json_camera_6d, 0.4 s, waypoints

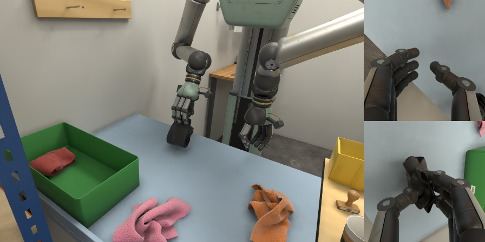R 3 -3 852, -25 97 4, -53 -10 -84, 7, tips 0 -9 142, 23 5 144, 0 15 147, -23 8 145. L 245 80 770, -5 90 43, -94 10 -32, 18, tips 0 18 145, 23 -17 147, 0 -17 146, -23 -17 147. Base. Camera 506, 5 -90 -44
{"right": {"position": [0.003, -0.003, 0.852], "rotation": [0.813, 0.234, -0.533, -0.526, -0.098, -0.845], "gripper": 0.007, "thumb": [0.000, -0.009, 0.142], "index": [0.023, 0.005, 0.144], "middle": [0.000, 0.015, 0.147], "ring": [-0.023, 0.008, 0.145]}, "left": {"position": [0.245, 0.080, 0.770], "rotation": [0.335, 0.426, -0.841, -0.941, 0.103, -0.323], "gripper": 0.018, "thumb": [0.000, 0.018, 0.145], "index": [0.023, -0.017, 0.147], "middle": [0.000, -0.017, 0.146], "ring": [-0.023, -0.017, 0.147]}, "base": [0.000, 0.000, 0.000]}

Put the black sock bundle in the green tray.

{"right": {"position": [-0.049, -0.016, 0.810], "rotation": [0.823, 0.212, -0.527, -0.515, -0.114, -0.850], "gripper": 0.000, "thumb": [0.000, 0.003, 0.136], "index": [0.023, 0.002, 0.143], "middle": [0.000, 0.003, 0.142], "ring": [-0.023, 0.002, 0.143]}, "left": {"position": [0.246, 0.080, 0.770], "rotation": [0.335, 0.425, -0.841, -0.941, 0.103, -0.323], "gripper": 0.018, "thumb": [0.000, 0.019, 0.145], "index": [0.023, -0.017, 0.147], "middle": [0.000, -0.017, 0.146], "ring": [-0.023, -0.017, 0.147]}, "base": [0.000, 0.000, 0.000]}
